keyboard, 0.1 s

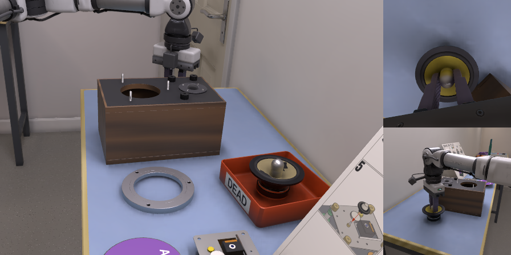R -15 377 970, 0 100 1, 92 0 -40, 23. Base. Camera 433, 4 44 90, 100 -8 0

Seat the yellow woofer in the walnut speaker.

> r7 x9
